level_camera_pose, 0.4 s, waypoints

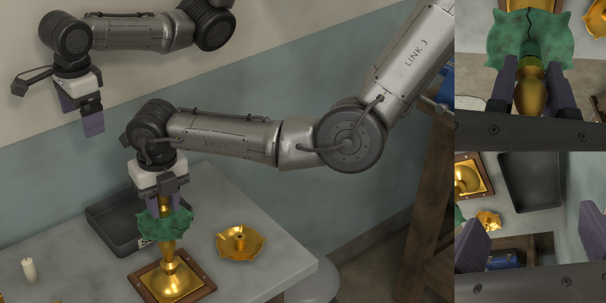R -294 645 966, 0 100 0, -59 0 81, 94. L -135 743 819, 0 100 0, 88 0 47, 29. Base. Camera 1769, -1 61 80, 100 2 0
R426661491500600500441500581094 L466686455500600500588500547029 B500500500

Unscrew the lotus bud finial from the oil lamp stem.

L466685455500600500536500593000
